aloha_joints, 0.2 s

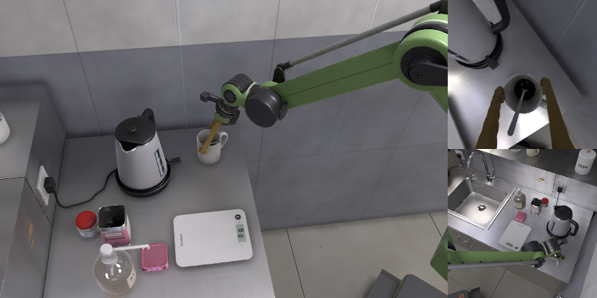R joints 86 56 134 9 70 -22, 139 -934 86, 15 -34 -93, -91 -41 0, 84. Torso joints 387. Camera 875 -326 1145, -53 -39 -76, -61 80 2
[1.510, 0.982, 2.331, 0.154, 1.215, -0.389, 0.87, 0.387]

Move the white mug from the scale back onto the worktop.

[1.510, 0.985, 2.330, 0.153, 1.218, -0.388, 0.77, 0.387]
